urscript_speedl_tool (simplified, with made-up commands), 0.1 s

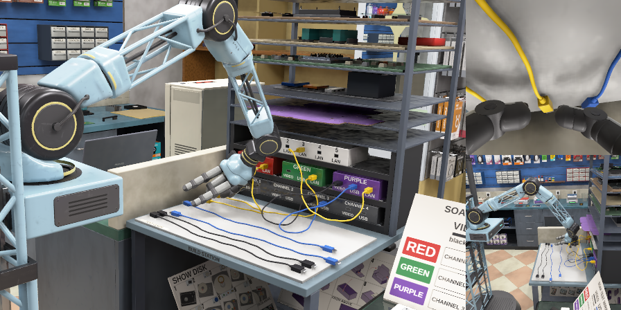R -33 540 1735, -52 78 35, -69 -15 -70, 23, tips 0 -24 158, 30 124 158, 0 21 160, -30 125 157. Base. Camera 579, 1 23 97, 100 -3 0

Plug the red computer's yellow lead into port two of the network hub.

speedl(in_tool([-0.019, -0.009, 0.031, -0.26, 0.06, -0.33]), a=5)
rq_move(217)
set_thumb([0.000, 0.000, 0.000])
set_index([0.000, 0.000, 0.000])
set_middle([0.000, 0.000, 0.000])
set_ring([0.000, 0.000, 0.000])
set_base([0.000, 0.000, 0.00])
